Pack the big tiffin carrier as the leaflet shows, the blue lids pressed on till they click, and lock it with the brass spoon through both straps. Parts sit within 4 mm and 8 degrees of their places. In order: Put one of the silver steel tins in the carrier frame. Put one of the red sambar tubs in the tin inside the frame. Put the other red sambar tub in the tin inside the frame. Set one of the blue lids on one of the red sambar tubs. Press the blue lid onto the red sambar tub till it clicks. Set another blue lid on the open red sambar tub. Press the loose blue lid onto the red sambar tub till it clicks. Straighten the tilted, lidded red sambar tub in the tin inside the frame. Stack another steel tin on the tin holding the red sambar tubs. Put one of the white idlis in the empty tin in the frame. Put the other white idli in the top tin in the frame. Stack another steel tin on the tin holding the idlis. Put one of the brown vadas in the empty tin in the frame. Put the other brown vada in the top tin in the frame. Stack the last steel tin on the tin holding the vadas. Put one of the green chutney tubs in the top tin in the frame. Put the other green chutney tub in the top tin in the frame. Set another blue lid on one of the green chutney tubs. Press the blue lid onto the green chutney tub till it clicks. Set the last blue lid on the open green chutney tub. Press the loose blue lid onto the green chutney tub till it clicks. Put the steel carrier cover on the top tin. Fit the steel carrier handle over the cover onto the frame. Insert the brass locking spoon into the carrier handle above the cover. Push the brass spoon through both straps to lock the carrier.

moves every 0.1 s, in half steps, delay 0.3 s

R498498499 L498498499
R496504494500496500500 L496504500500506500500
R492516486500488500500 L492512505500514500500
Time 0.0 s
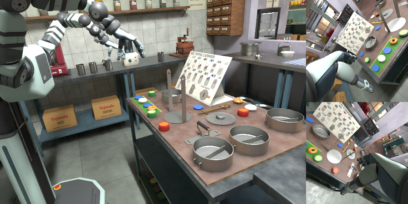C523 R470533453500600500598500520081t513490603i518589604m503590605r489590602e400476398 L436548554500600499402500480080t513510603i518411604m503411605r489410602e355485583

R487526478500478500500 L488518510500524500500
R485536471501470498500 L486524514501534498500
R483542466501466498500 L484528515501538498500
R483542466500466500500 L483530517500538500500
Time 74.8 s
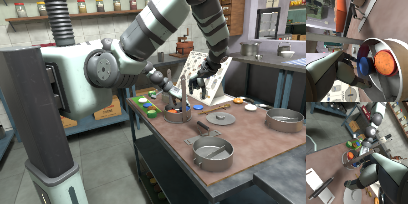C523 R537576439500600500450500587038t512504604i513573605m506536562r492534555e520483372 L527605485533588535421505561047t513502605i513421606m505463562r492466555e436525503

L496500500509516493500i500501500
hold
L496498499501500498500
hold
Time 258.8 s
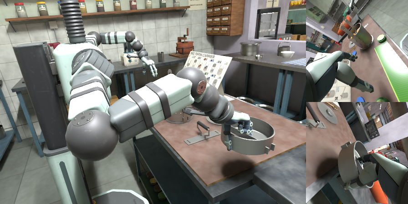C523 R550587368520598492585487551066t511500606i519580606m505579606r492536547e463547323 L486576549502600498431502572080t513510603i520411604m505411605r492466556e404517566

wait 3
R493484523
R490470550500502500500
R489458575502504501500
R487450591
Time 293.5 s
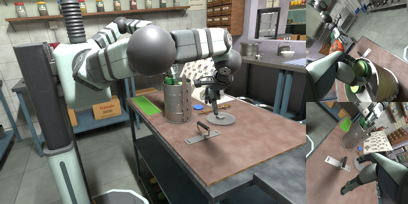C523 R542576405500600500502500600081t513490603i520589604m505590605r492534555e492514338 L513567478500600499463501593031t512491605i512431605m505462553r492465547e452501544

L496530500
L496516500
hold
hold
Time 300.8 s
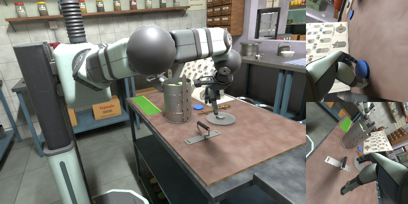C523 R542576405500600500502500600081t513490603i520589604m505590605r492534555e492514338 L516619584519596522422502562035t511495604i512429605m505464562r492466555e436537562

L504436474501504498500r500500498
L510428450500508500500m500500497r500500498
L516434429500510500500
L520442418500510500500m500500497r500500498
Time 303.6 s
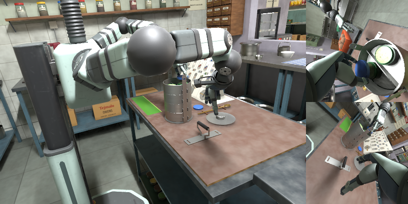C523 R542576405500600500502500600081t513490603i520589604m505590605r492534555e492514338 L528566484525596512455501589034t512493605i512430605m505462552r492464547e454502543

hold
L497508503500502500500
L494518504
L495520502
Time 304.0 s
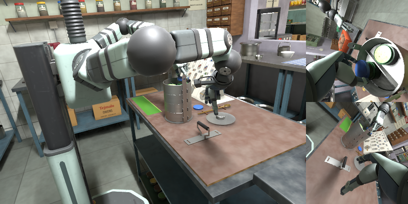C523 R542576405500600500502500600081t513490603i520589604m505590605r492534555e492514338 L529568484525596511455502589034t512493605i512430605m505462552r492464547e455502543

L495516502501500503500
L496514500
L497512501500500500500
L497508501
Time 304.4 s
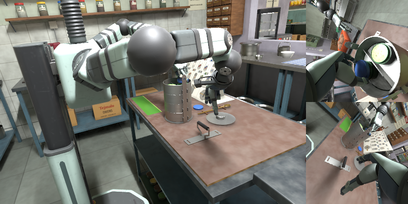C523 R542576405500600500502500600081t513490603i520589604m505590605r492534555e492514338 L528570484525596511456502590034t512493605i512430605m505462552r492464547e455504543

hold
hold
Lt500491500i501510500
Lt501500500i500501500
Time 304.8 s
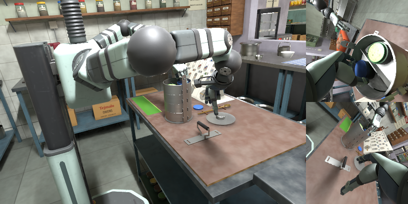C523 R542576405500600500502500600081t513490603i520589604m505590605r492534555e492514338 L528573484524596511456501590034t512493605i512430605m505462552r492464547e456505543

Lt500501500i500499500
hold
Lt500501500i500499500
Li500499500
Lt500505500i500495500
Lt501504500m500501504r500501504
Lt501503500i501496500m500502506
Lm500500506r500501504
Lm500500505r500501504
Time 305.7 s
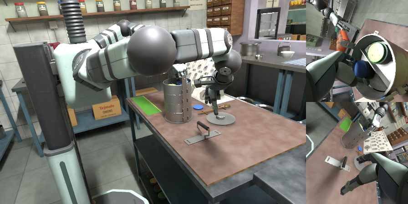C523 R542576405500600500502500600081t513490603i520589604m505590605r492534555e492514338 L528573484524596511456501590039t511496605i512427605m505462552r492464547e456505543

Lm500500504r500501504
Lm500501503
L497498501r500500502
L497490501m500500501
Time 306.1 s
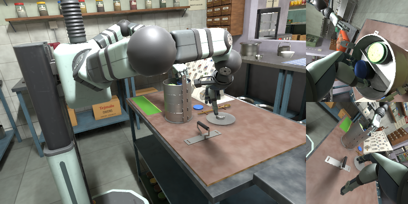C523 R542576405500600500502500600081t513490603i520589604m505590605r492534555e492514338 L528573484524596511456501590044t512499605i513423605m505463559r492465552e456505543

L497478501
L497476501t500497500i500503500
Lt500494500i500506500
L497496503t500490500i500509500
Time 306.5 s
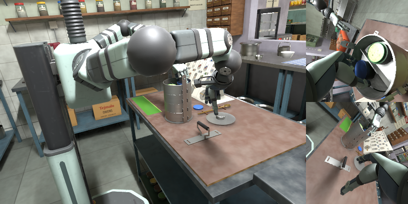C523 R542576405500600500502500600081t513490603i520589604m505590605r492534555e492514338 L528573484524596511456501590043t512499605i513423605m505464562r492466555e456505543

Lt500489500i500511500e503510503
Lt500490500i500511500
Lt500492500i500505500
Lt500499500i500504500
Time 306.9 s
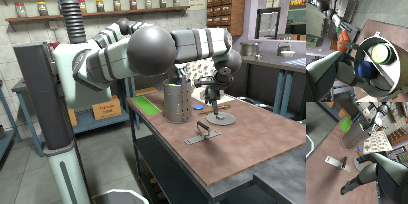C523 R542576405500600500502500600081t513490603i520589604m505590605r492534555e492514338 L528570484524596511456501590035t512494605i513428605m505463562r492466555e455503543

Lt500498500
Lt500498499i500506499
Lt501487498i501515497m500500498r500500498
Lt500499500i500501500m500500501r500501500
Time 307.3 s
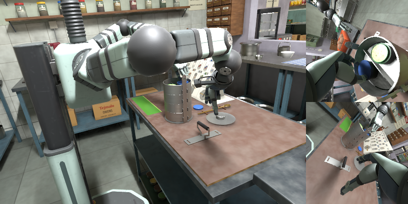C523 R542576405500600500502500600081t513490603i520589604m505590605r492534555e492514338 L528570484524596511456501590021t512485605i513438606m505463562r492466555e455504543

Li500495501m500500501r500500501
Lr500500501
hold
hold
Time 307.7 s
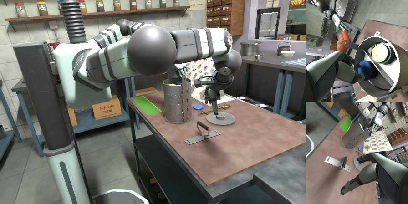C523 R542576405500600500502500600081t513490603i520589604m505590605r492534555e492514338 L528570484524596511456501590011t513479604i513445605m505463562r492466555e455504543

hold
L497502501
L497506501
L497512501
L497514501
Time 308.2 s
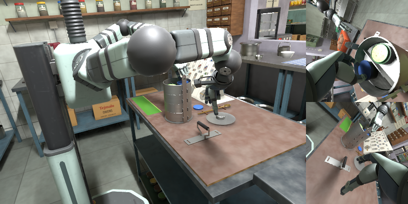C523 R542576405500600500502500600081t513490603i520589604m505590605r492534555e492514338 L528570484524596511456501590019t512482604i513439606m505463563r492466555e455504543

L497520501
L499526504
L499528504i500499500
Lt502498500i500498500
